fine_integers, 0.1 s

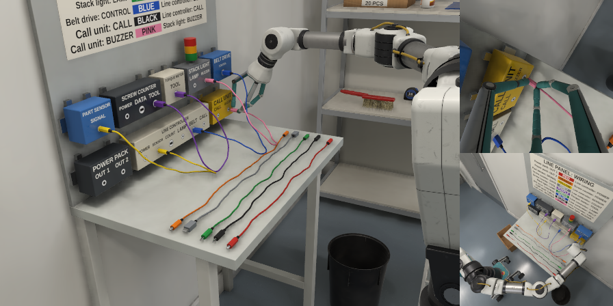R 819 -494 67, 52 2 -86, -85 -3 -52, 14, tips 0 -25 200, 8 3 198, -6 5 198. Base. Camera -56 759 584, 54 -73 -41, -81 -58 -4
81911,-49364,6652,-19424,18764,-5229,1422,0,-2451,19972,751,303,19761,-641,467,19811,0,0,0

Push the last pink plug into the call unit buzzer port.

82291,-49324,6744,-19417,18760,-5249,0,0,-2455,19969,-251,180,19423,336,367,19486,13,-3,-1
